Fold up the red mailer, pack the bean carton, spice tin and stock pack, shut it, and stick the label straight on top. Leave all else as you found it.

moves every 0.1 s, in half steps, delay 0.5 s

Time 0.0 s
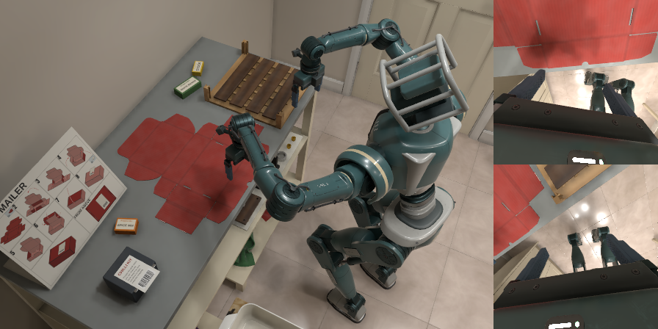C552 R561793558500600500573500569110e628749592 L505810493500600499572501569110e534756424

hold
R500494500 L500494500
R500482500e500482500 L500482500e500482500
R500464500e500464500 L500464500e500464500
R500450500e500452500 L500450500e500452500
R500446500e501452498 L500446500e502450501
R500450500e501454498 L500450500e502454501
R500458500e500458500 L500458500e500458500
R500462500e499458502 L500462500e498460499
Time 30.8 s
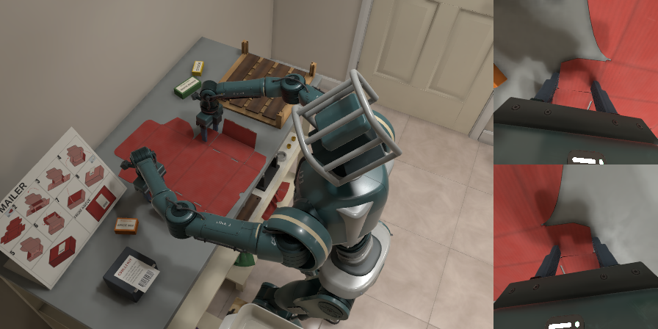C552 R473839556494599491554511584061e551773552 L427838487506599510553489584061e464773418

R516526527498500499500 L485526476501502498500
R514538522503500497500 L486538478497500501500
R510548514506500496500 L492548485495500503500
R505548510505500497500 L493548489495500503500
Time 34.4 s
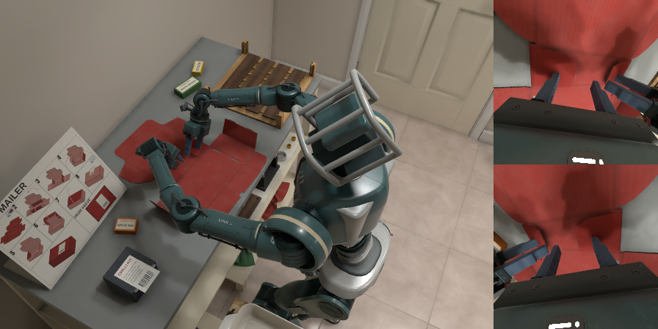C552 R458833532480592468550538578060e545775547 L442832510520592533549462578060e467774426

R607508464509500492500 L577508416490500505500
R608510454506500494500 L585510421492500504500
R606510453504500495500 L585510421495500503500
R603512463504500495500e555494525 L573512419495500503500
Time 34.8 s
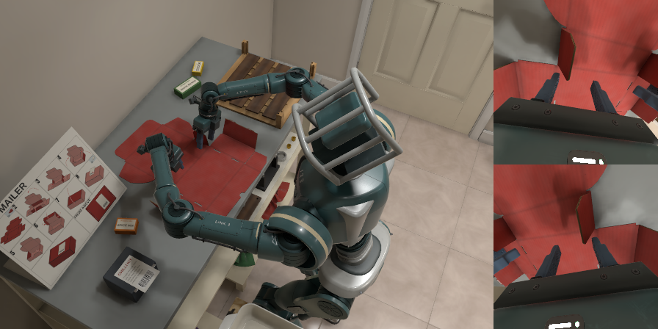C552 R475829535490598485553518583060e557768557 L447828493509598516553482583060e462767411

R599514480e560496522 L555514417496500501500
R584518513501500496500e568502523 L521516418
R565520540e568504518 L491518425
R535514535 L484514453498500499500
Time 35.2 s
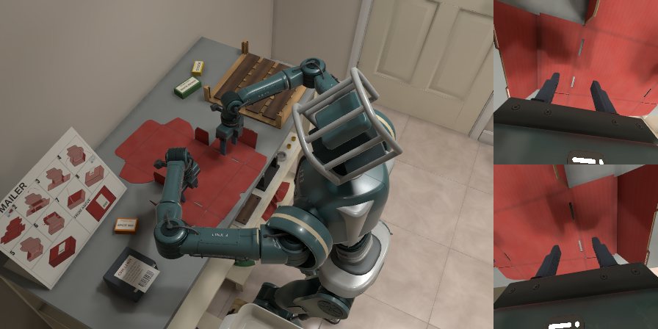C552 R497831528494600492554510583060e570767564 L463830476504600509554490584060e461765396

hold
hold
R500500500
R500504500 L500504500
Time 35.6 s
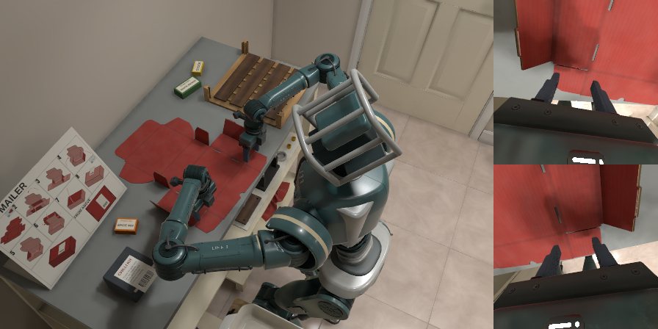C552 R516834527496600494554507584060e584767569 L471833460503600507554493584060e463767381

R500520500 L505522504
R501536498 L509538505
R499536496 L509540505
R497526495 L504528506e498508512
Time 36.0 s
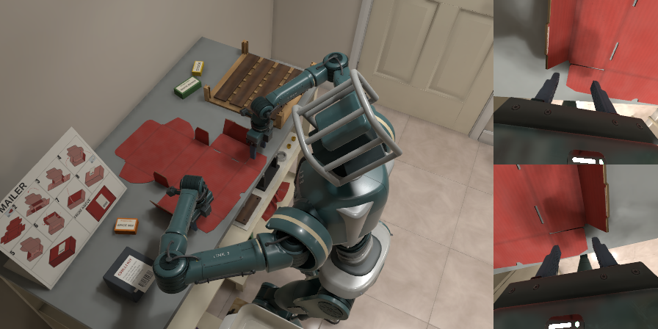C552 R519835530496600494554507584060e586767569 L470834456503600506554493584060e463767379

R494514492 L506514508e497500514
R493506489 L507504511
R490502486 L509502516
R490498486 L509498516
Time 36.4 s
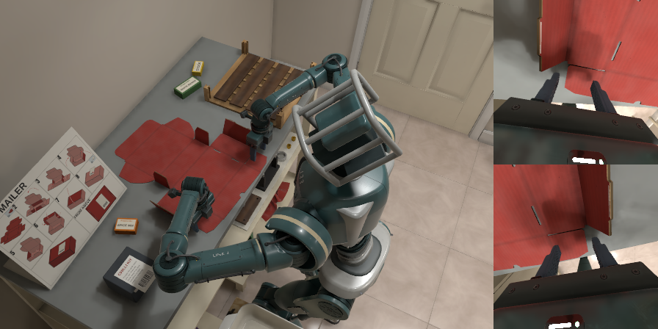C552 R519840530497600494554507584060e585769569 L471839456503600506554493584060e463770380

R493486489494498504500 L507486511508502496500
R495470490489498509500 L506472508513502492500
R492456485483500513500 L510456514519500487500
R487450481478500514500 L513450519522500486500
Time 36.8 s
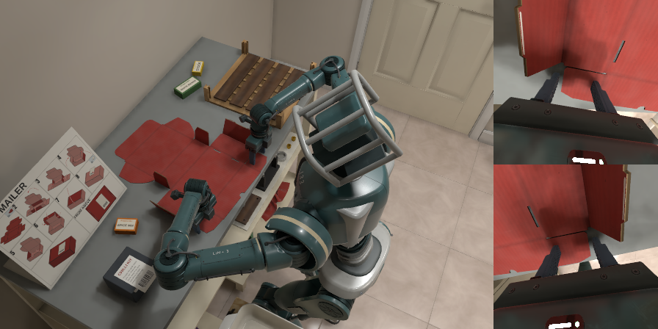C552 R518842528497600495555506584061e583770569 L472841458503600505554494584061e462770383

R483448475476498515500 L519448525522502484500
R484452473478498516500 L518454527522502484500
R496474492484500511500 L506476508516502489500
R511502516492500506500 L491504484
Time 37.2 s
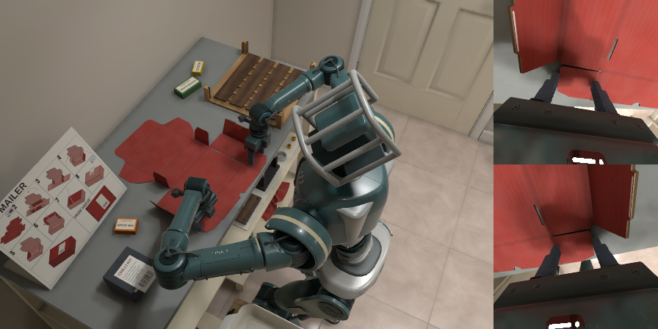C552 R518839527494599491554511584062e586769569 L472838459505599510554489584062e463769380

R516524527499500502500e527502503 L485524476503500499500
R514538522503500499500 L488538479497500501500e504508487
R508548515506500496500 L491548484494500504500
R505548510 L494546492
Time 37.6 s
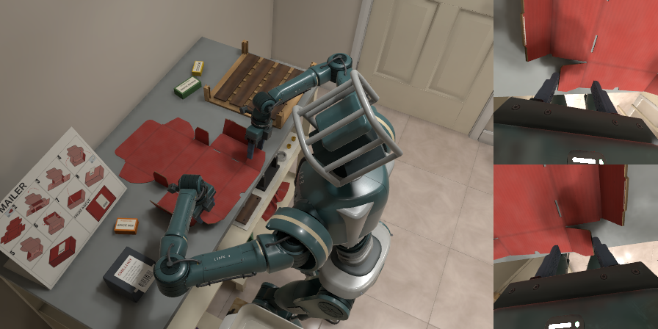C552 R515828524486596478552526581060e591768570 L474827462514596523552474581061e464768375

R496530492499500502500 L504528506501500498500
R487502481492500506500 L513504519506500494500
R483476475489500507500 L517476525511500493500
R484458478489500507500 L516460522513500494500
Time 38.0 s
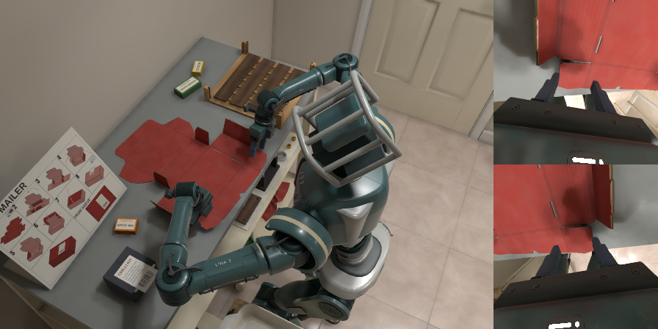C552 R518834528486596477552527581060e594769571 L472833458514596523552473581060e465770372

R484452473489500507500 L516452527513500494500
R482454471489500507500 L518456529508500494500
R480462466 L522462535506500496500
R478470465 L522470535
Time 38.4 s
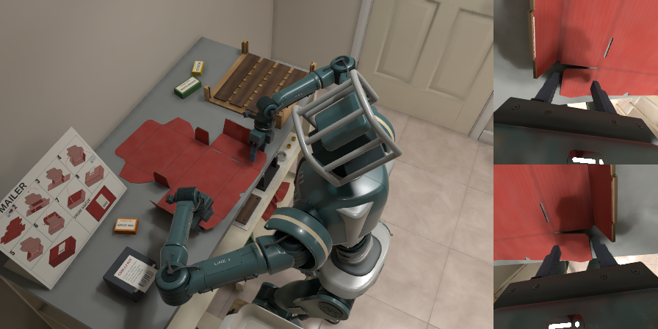C552 R518839527485596476552528581060e593771570 L473838459515596524552472581060e465771373

R485482476 L514484522500500500500
L506494508
hold
hold
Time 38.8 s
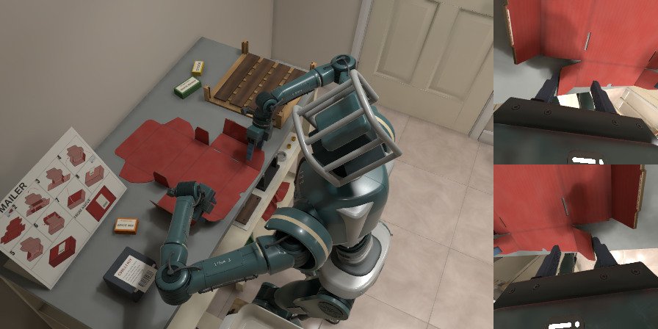C552 R514829521480593469550537578060e592769570 L476828465519593531550463578060e465770374

R484504478 L513500523e494492525
R470506456 L527502547
R463516447497500501500 L534512558503500499500
R468524451 L534524551
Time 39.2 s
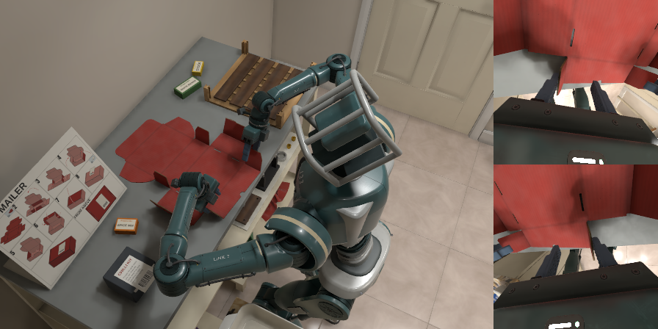C552 R511826517480593468550537578060e589768570 L479825469520593531550463578060e464769377

R475532460497500503500 L527534540505500497500
R482536471495500503500 L520536530505500497500
R489536484495500503500 L513536517505500497500
R492532491497500503500 L509532511505500497500
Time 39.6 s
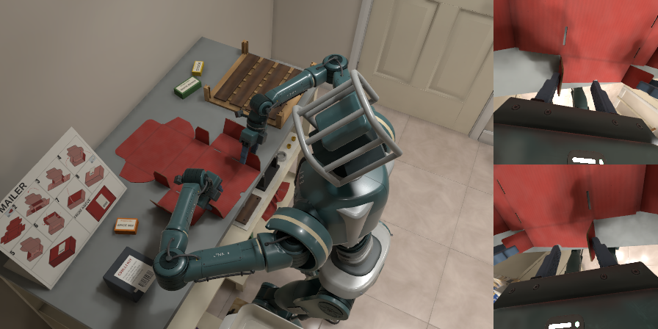C552 R507827511480593468550537578060e581769568 L483825475520593532550463578060e462768385

R497520497 L503520505
L500508500
hold
hold
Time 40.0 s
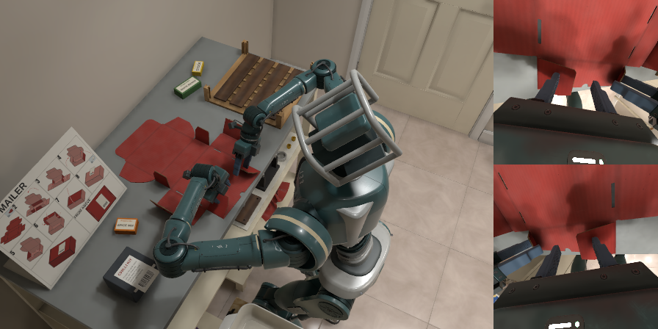C552 R502833504479591466550540577060e575774566 L488832483521592534550460577060e462773392

R512478515506500496491 L487476494490500505503
R524458529514500490479 L469452492479500512513
R544458534522500486500e509452505 L445456513472500520500
R560478528527500482476e507456504 L429482537467500523510
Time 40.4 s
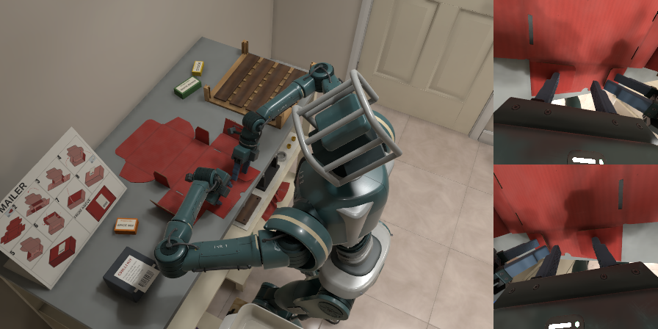C552 R502837503477591465549542576060e575775566 L488835484522591536549458576060e462774392

R570494523528500480500e508464503 L435506561470500521500
R570504517526498479481 L454518575475500517508
R568512506523498476500 L470526583480500515500
R558520496518500477483 L479532582483500513500
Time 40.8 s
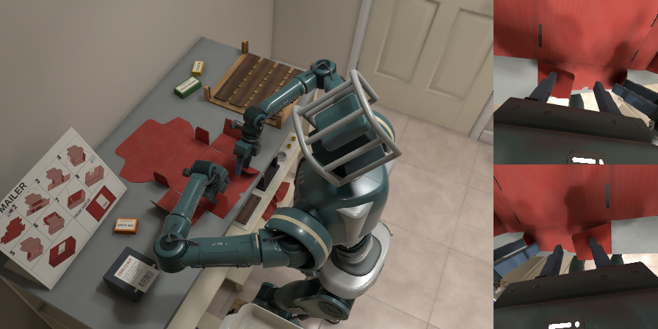C552 R507831508483595473551532580041e577769567 L482829484515596525552471581073e461768397

R535520495512500483500 L489544558489500509500
R515516499 L495552528
L497550508
R500504500 L499542502
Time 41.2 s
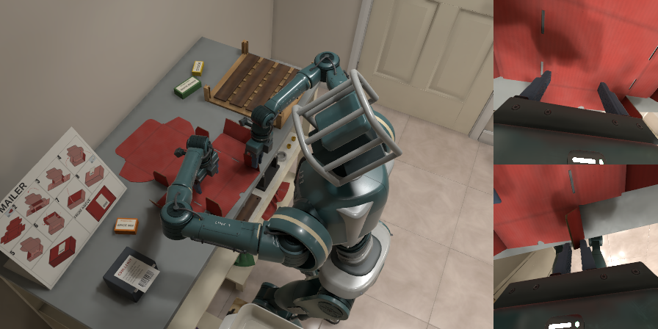C552 R521831511497600491554509584013e577764567 L472832498504600506554493584089e465766421

L501526503
R497502503501500498500 L500526500497500501503
R497502503 L500526500497500501503
R497502501500500500500
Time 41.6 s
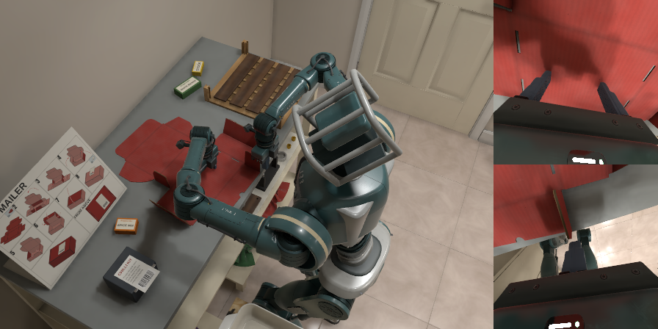C552 R526834511504600497554500584000e575764566 L470841505500600500554500584089e470771432

hold
hold
R499500504
hold
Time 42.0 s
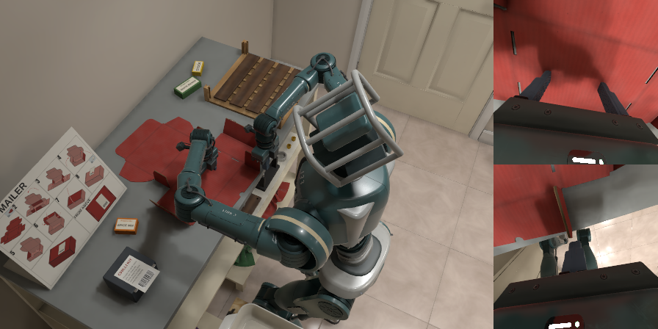C552 R526834511505600497554500584000e574764566 L470841505500600502554498584090e469771432

hold
hold
hold
hold
R496502505
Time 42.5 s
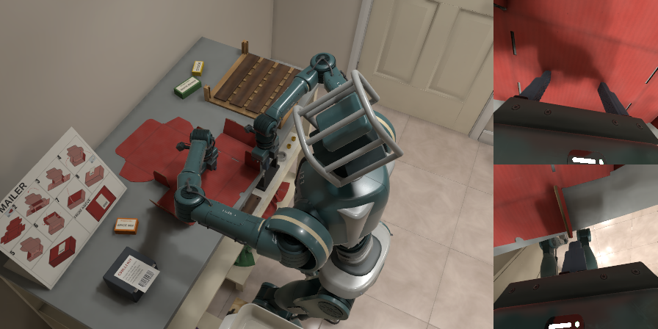C552 R526834511504600497554500584000e574764566 L470841505500600502554498584090e469771432

hold
R497502503
R497502501
hold
R497502503
R489502507
R479498512
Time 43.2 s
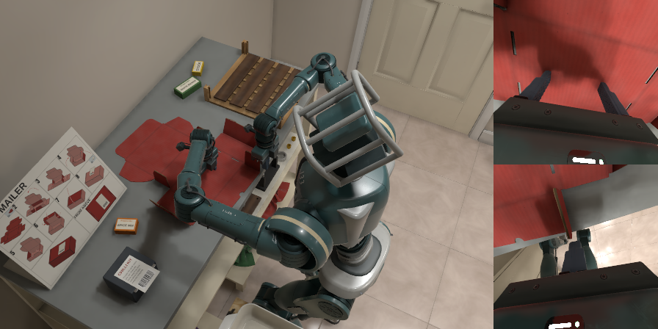C552 R526834511504600497554500584000e574764566 L470841505500600502554498584090e469771432

R473486516
R471472518
R468466521
R460466525
R457472528
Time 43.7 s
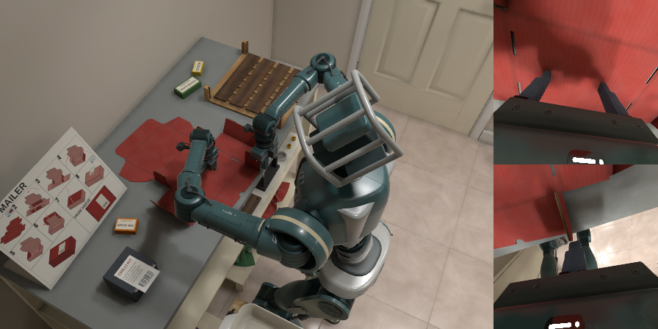C552 R524834512504600497554500584000e574764566 L470841505500600502554498584090e469771432

R452478530 L503526497496502501500
R449486532
R449494534
R449506534
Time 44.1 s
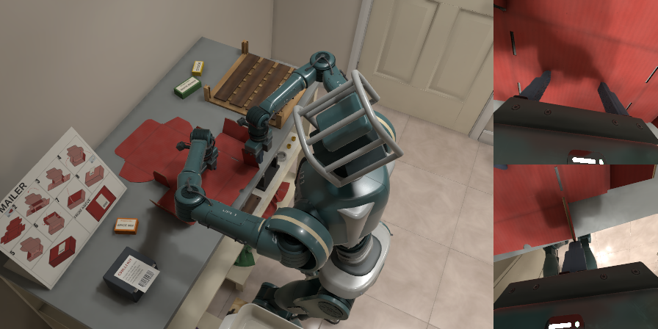C552 R519827515505600497554500584000e573762565 L470841506500600502554498584091e470771432

R449514534
R452522530e475502487
R457526528e477504488
R473524518e485508493 Le504504508
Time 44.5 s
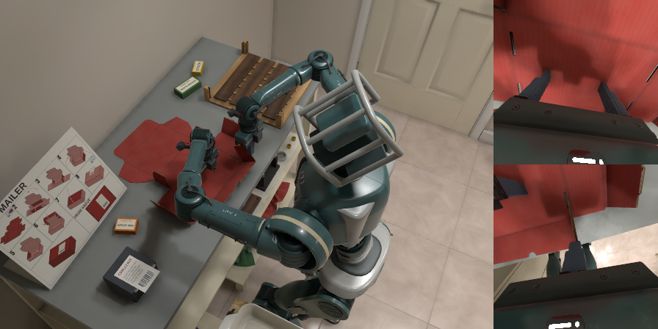C552 R510822520505600497554500584000e569760564 L470841506500600502553498585091e470771432

R489516509
hold
hold
R521496488
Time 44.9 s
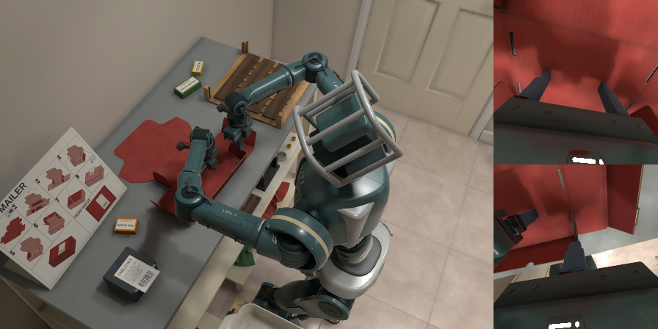C552 R500824526505600497554500584000e564760561 L470841506500600502553498584091e470772432

R542484474
R556484464
R552484469502502501500
R522470492507502511500
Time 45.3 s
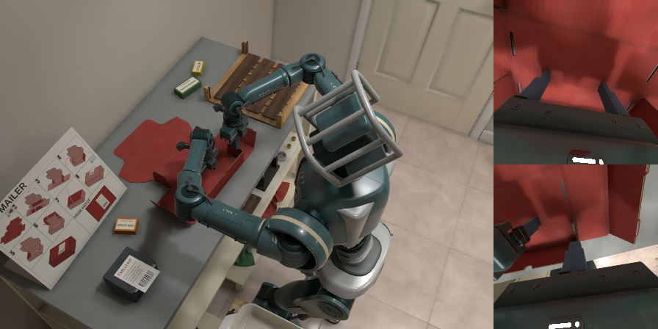C552 R499825527504600497554500584000e564761561 L470841506500600502553498584091e470771432

R482456522512500521500
R442468546514500522500
R418492557511500516500
R406506561508500513500
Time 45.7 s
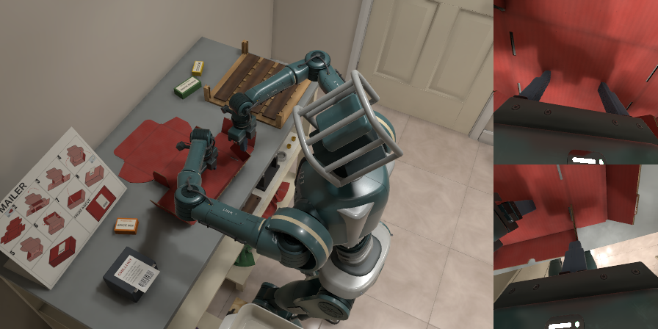C552 R509821521504600498555500584000e569759564 L470841506500600502553498584091e470771432

R405508563508500513500e465504484
R408508562509500511500e462504481
R405508563508500513500e457506477
R403508563508500513500
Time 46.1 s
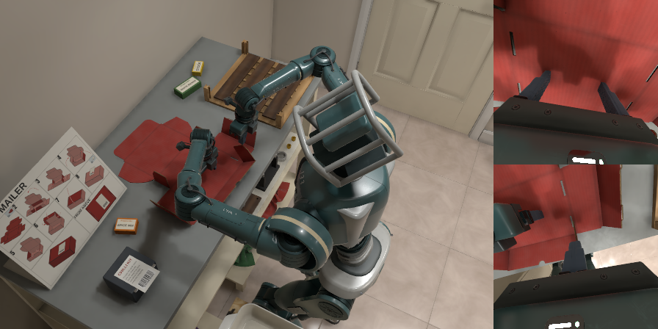C552 R500815528490599507555500584000e570756563 L470841506500600502553498584091e470771432

R405510563508500513500
R411516559508500513500
R417524554509500511500
R435538542506500508500
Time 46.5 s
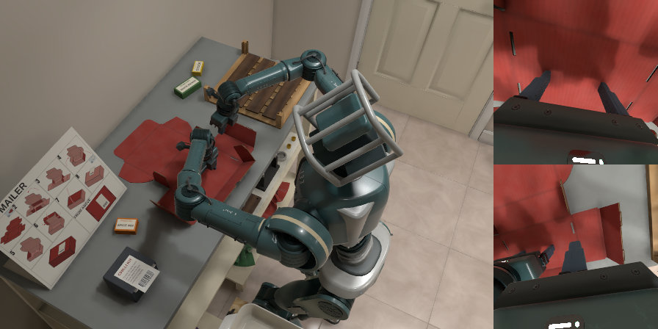C552 R480816541482598512555500583000e561757559 L470841506500600502553498584091e470770432

R455554527
R470566520501500503500
R477564511
R487542506
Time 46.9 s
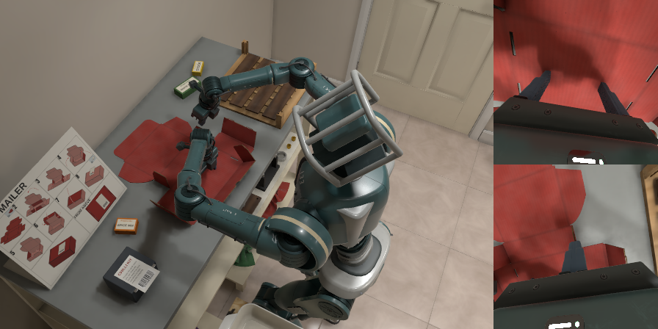C552 R462819553474595517555500583000e551761552 L470841506500600502554498584091e470771432

hold
R497504501
hold
R498504499500498500500
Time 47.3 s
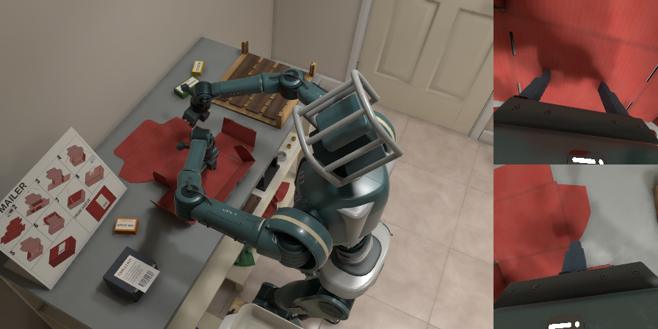C552 R455830557472594518555500583000e545769547 L470841506500600502554498584091e470771432

R504504495500496500500
R510502489500496500500
R516486484
R523474480
R531470477
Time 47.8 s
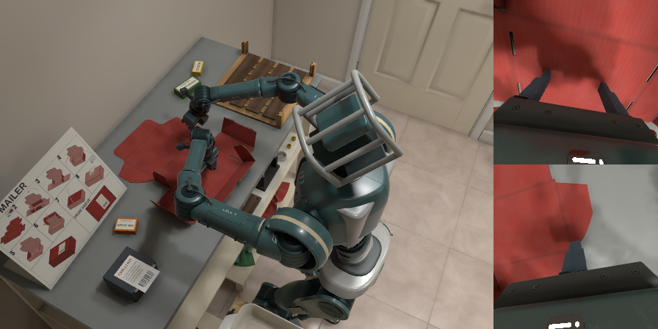C552 R455832557472594519555500584000e545770547 L470841506500600502554498584091e470771432

R537472477
R540476473
R546488471
R547498467
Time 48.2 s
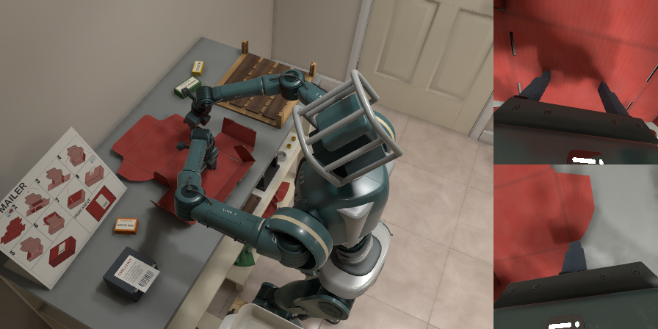C552 R458829554470594519553500585000e548767550 L470841506500600502554498584091e470771432

R549506468
R546514469
R546520471
R546528471
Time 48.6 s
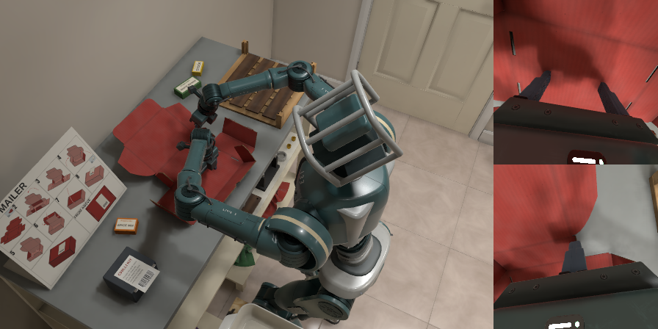C552 R465822549469593519553500585000e555762555 L470841506500600502554498584091e470771432

R540534475
R524528485
R510520495
hold
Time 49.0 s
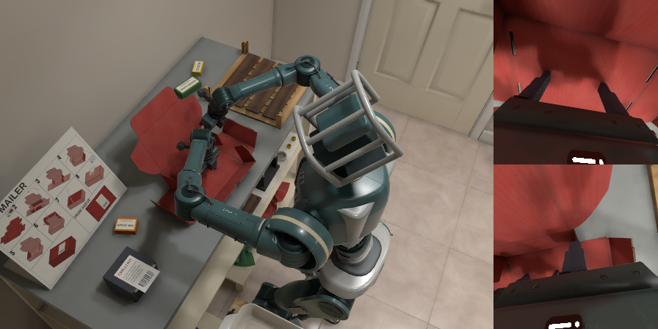C552 R474822543470593519553500585000e560761559 L470841506500600502554498584091e470771432

R499512504
L499522496
L499498496496500501500
L499468497
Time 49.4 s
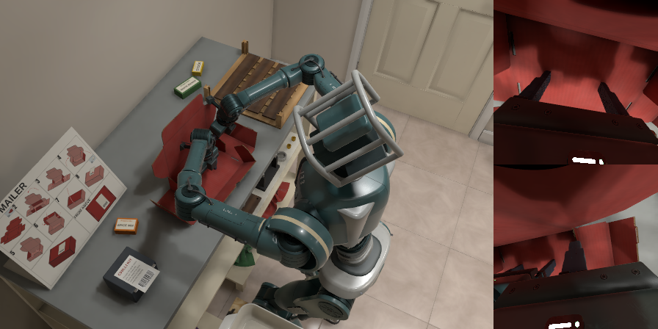C552 R480825539470594519553500585000e563762561 L470841506500600502554498584091e470771432

R499518504 L498440499497498501500
R499524504 L499426497501498503486
L498430480505498510500
L498436461511500518476
L499444447515500524500
L499452441515500524479
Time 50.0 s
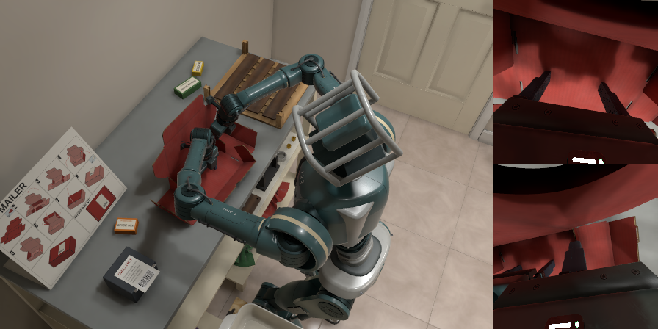C552 R480825539471594518553500585000e563762561 L470837506500600501554500584091e469767432

L497460438517500525500
L494468435516500527481
L488486429516500527500
L486506428515500524491
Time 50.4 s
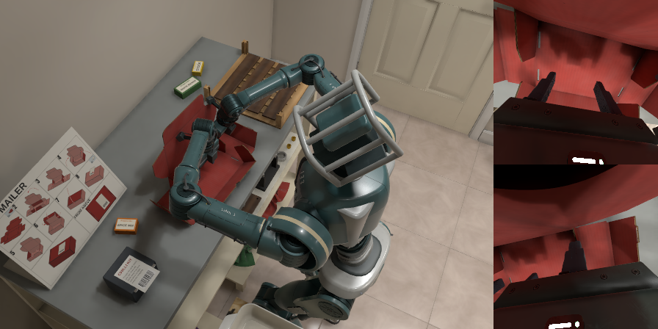C552 R480825539470594518553500585000e563762561 L471822500490599506553500585065e466757421

L488528441513500519500
L490540461509500516500
L493552483506500513500
L495558496506500508500
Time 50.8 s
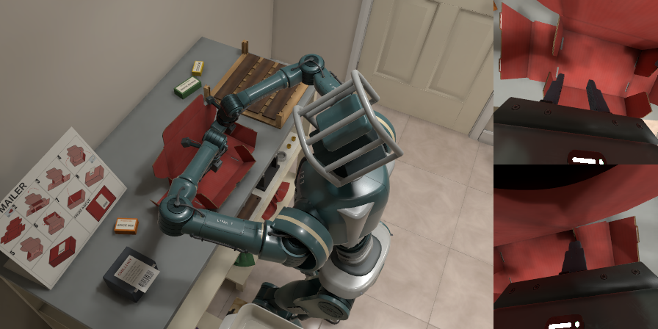C552 R480825539470594518553500585000e563762561 L470814486471594518553500585035e463752404

L497560503504500506500
L496558505504500508500
L496558505506500508500
L497554503506500506500e499530510
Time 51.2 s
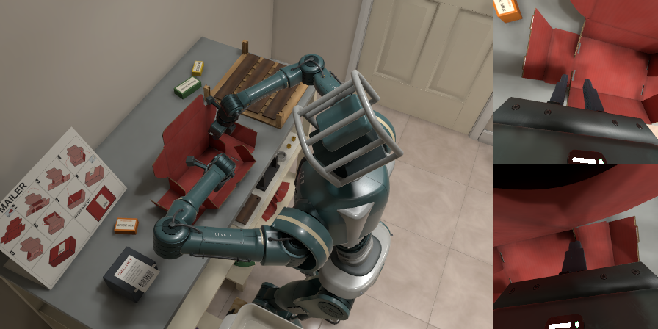C552 R480825539470594518553500585000e563762561 L468819475458587526553500585030e462756394

L497534501503500503500
L497514501
hold
hold
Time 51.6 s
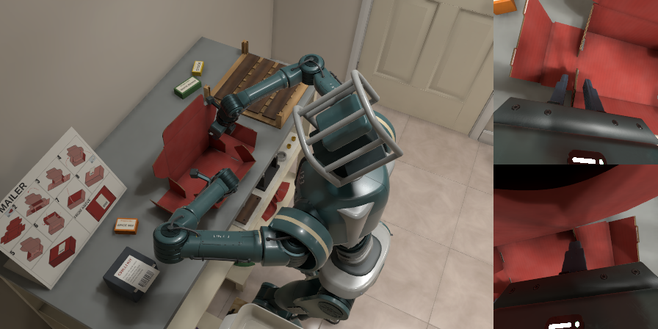C552 R480825539470594518553500585000e563762561 L468831475453583529553500585030e461763397

hold
hold
L497502503
L496504505
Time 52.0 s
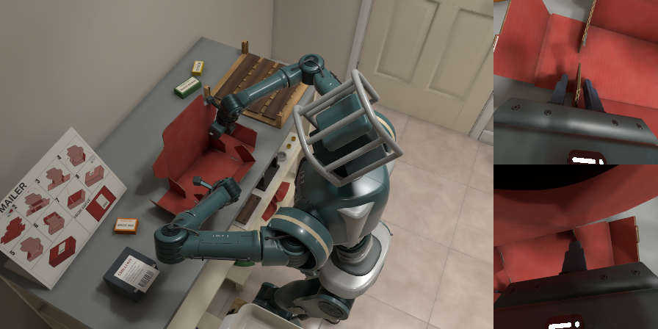C552 R480825539470594518553500585000e563762561 L468837475451582531552500585030e461765397

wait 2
L497502501
hold
L492506504500502500496
L482512509
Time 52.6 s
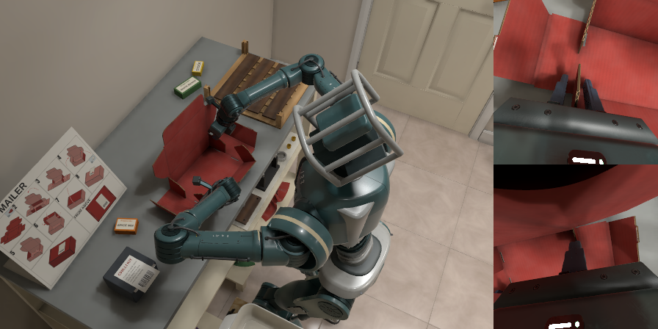C552 R480825539470594518553500585000e563762561 L467837476451582531553500585030e461766398

L473512516498502499497
L470506521
L465504522500500500497
L463506523
L460510525500500500497
L460514525
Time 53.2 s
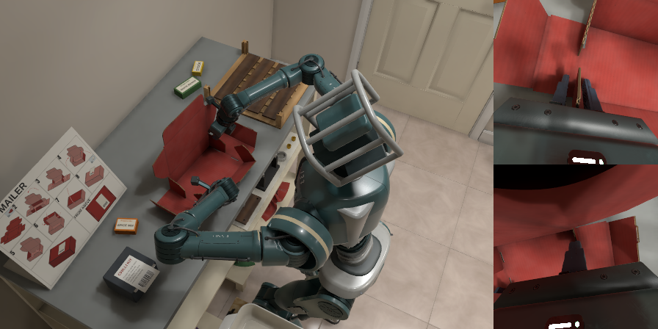C552 R480825539470594519553500585000e563762561 L465838476451581531553500585023e461766397

L461518523499500502497
L463522523
L471524518
L486522510
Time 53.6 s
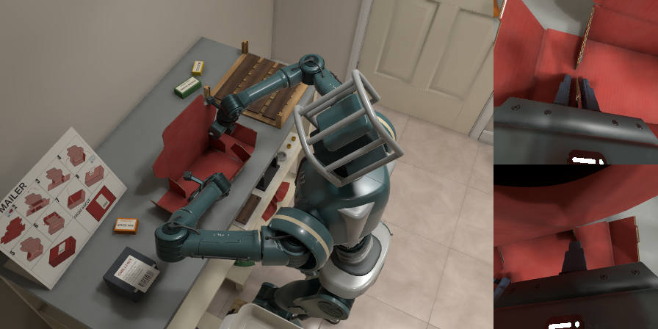C552 R480825539470594519553500585000e563762561 L458837481452582531554499584017e461765399

L492520504499500502486
hold
hold
hold
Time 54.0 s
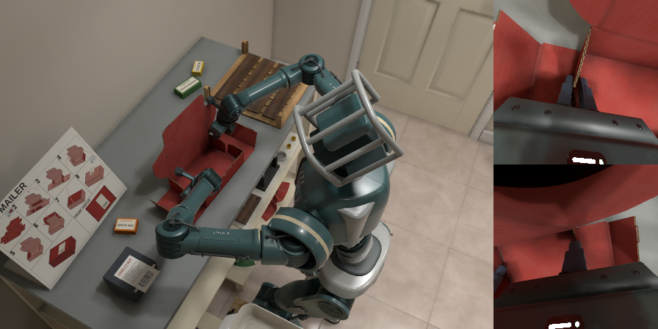C552 R480825539470594519553500585000e563762561 L451839486452582531554500584014e461766402

hold
hold
R499506504499500497515
R499488504499500497529
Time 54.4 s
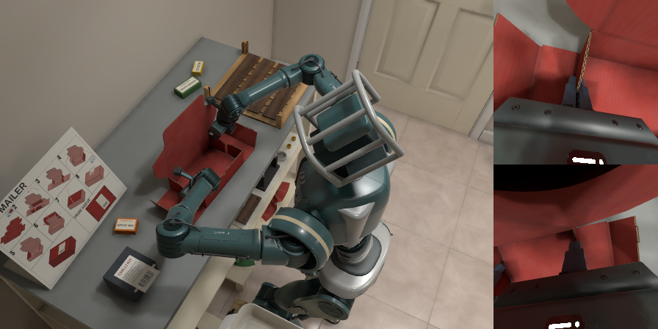C552 R480825539470593519553500585000e563762561 L451839486452582531554500584003e461766402

R503472505497500497500
R504462506494498498534 L496520499499498502500
R512472508491498497500
R519482513487498496531
R527492515482498492500
R530496518479498493527
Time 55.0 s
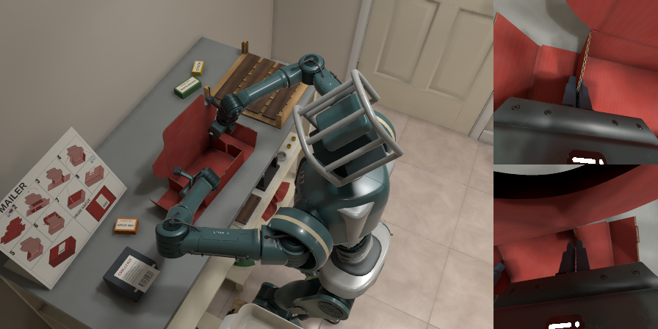C552 R480823539471594518553500585014e564760561 L451839486452582531554499584003e461766402

R532500519477498492500
R532500519477498492524
R532498517478498491500
R532498517478498491521
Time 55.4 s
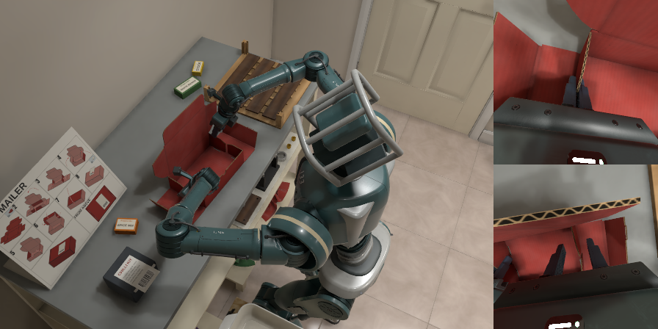C552 R483818541473596510552505585050e569759563 L451839486452582531554499584003e461766402

R532500517477498492500
R528506518477498492514
R518526508480498496500
R505546497485500499500e506520502
